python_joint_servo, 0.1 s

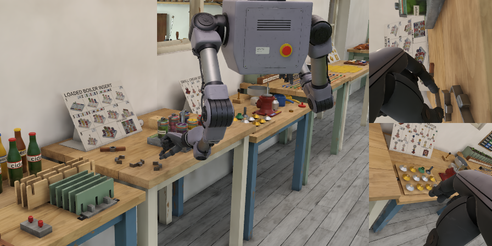R joints 14 19 127 17 -98 11, 496 -329 317, 6 0 -100, 100 0 6, 96, tips 15 -12 123, 26 105 124, 5 106 125, -16 106 122, -40 102 103. L joints -47 -1 99 -99 -40 63, 193 356 57, 8 79 -61, -99 -1 -15, 11, tips 15 -27 124, 22 -63 124, 5 -43 74, -11 -40 66, -27 -38 59. Torso joints 732. Base. Camera -1563 607 709, 94 -19 -28, -19 -98 2
right.servo_j([0.245, 0.333, 2.208, 0.302, -1.714, 0.199])
right.gripper.move(0.096)
right.move_thumb(0.015, -0.012, 0.123)
right.move_index(0.026, 0.105, 0.124)
right.move_middle(0.005, 0.106, 0.125)
right.move_ring(-0.016, 0.106, 0.122)
right.move_little(-0.040, 0.102, 0.103)
left.servo_j([-0.821, -0.013, 1.731, -1.721, -0.696, 1.107])
left.gripper.move(0.011)
left.move_thumb(0.015, -0.027, 0.124)
left.move_index(0.022, -0.063, 0.124)
left.move_middle(0.005, -0.043, 0.074)
left.move_ring(-0.011, -0.040, 0.066)
left.move_little(-0.027, -0.038, 0.059)
torso.move(0.732)
base.move(0.000, 0.000, 0.000)

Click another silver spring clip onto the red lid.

right.servo_j([0.244, 0.333, 2.209, 0.302, -1.714, 0.200])
left.servo_j([-0.792, -0.030, 1.646, -1.826, -0.774, 1.212])
left.gripper.move(0.019)
left.move_thumb(0.015, -0.023, 0.124)
left.move_index(0.022, -0.070, 0.126)
left.move_middle(0.005, -0.044, 0.075)
left.move_ring(-0.011, -0.040, 0.067)
left.move_little(-0.027, -0.038, 0.060)
